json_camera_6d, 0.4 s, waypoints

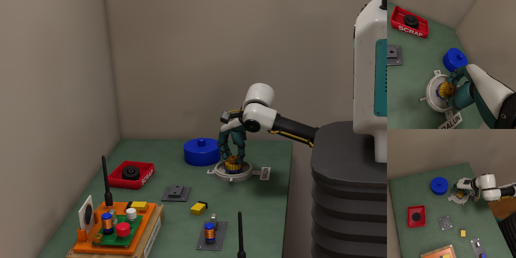R 113 80 1841, 6 93 37, -58 -27 77, 35, tips 12 22 124, 24 72 125, 6 73 125, -10 42 58, -22 41 54. Base. Camera 827, -6 -92 -38
{"arm": {"position": [0.113, 0.080, 1.841], "rotation": [-0.813, 0.263, -0.519, -0.579, -0.271, 0.769], "gripper": 0.035, "thumb": [0.012, 0.022, 0.124], "index": [0.024, 0.072, 0.125], "middle": [0.006, 0.073, 0.125], "ring": [-0.010, 0.042, 0.058], "little": [-0.022, 0.041, 0.054]}, "base": [0.000, 0.000, 0.000]}

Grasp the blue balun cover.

{"arm": {"position": [0.112, 0.065, 1.837], "rotation": [-0.813, 0.264, -0.519, -0.579, -0.269, 0.769], "gripper": 0.035, "thumb": [0.015, 0.022, 0.124], "index": [0.024, 0.072, 0.125], "middle": [0.006, 0.073, 0.125], "ring": [-0.010, 0.041, 0.064], "little": [-0.022, 0.040, 0.058]}, "base": [0.000, 0.000, 0.000]}
